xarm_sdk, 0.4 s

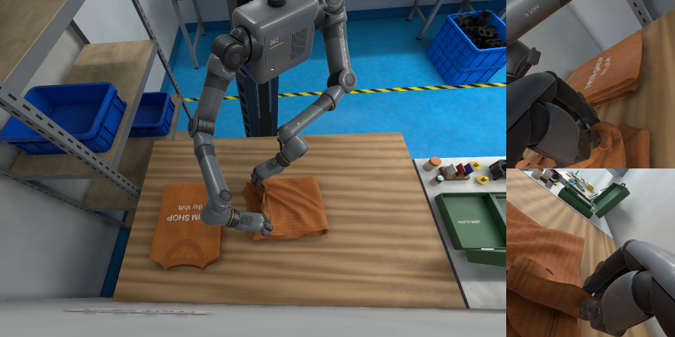R 554 -428 80, 22 24 -95, 66 68 32, 1, tips 18 44 121, 25 61 126, 6 61 126, -13 51 121. L 386 -334 86, -4 -33 -94, 10 94 -33, 0, tips 17 -45 120, 25 -61 125, 6 -60 125, -13 -53 121. Base. Camera 759 -529 957, -44 21 -87, 55 83 -8
right.set_servo_cartesian([554.1, -427.6, 79.6, 161.1, -0.7, 136.2])
right.set_gripper_position(6)
right.move_thumb(17.6, 43.6, 120.9)
right.move_index(24.7, 60.9, 125.7)
right.move_middle(5.6, 60.8, 125.8)
right.move_ring(-12.9, 51.3, 121.1)
left.set_servo_cartesian([386.0, -333.9, 85.6, -160.6, -0.1, 174.2])
left.set_gripper_position(0)
left.move_thumb(17.3, -45.4, 120.2)
left.move_index(24.8, -61.1, 125.3)
left.move_middle(5.6, -59.7, 125.0)
left.move_ring(-13.1, -53.1, 121.1)
base.move(0.0, 0.0, 0.0)

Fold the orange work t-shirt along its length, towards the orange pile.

right.set_servo_cartesian([572.4, -401.3, 110.1, 163.0, -0.6, 136.7])
right.set_gripper_position(0)
right.move_thumb(23.0, 74.7, 102.8)
right.move_index(22.7, 32.7, 112.6)
right.move_middle(5.6, 45.3, 118.3)
right.move_ring(-13.0, 51.2, 121.1)
left.set_servo_cartesian([403.1, -307.7, 116.6, -162.0, -0.5, 172.7])
left.move_thumb(22.8, -74.5, 102.9)
left.move_index(22.8, -35.5, 113.7)
left.move_middle(5.6, -46.2, 118.6)
left.move_ring(-13.2, -52.7, 120.6)
